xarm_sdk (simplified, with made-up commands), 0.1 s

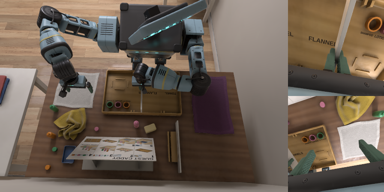R 445 -358 292, 0 0 -100, 0 -100 0, 110. L 332 -39 111, 0 2 -100, 3 -100 -2, 8. Base. Camera 831 -15 1157, -39 -1 -92, -4 100 1
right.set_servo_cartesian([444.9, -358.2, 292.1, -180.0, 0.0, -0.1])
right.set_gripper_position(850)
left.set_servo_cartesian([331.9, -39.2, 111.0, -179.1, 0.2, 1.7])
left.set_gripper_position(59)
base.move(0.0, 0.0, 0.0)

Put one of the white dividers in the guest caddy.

right.set_servo_cartesian([444.9, -358.3, 292.4, -179.9, 0.0, -0.1])
left.set_servo_cartesian([324.8, -80.7, 105.0, -179.4, 0.0, 1.6])
left.set_gripper_position(0)
base.move(-0.1, -0.1, 0.0)
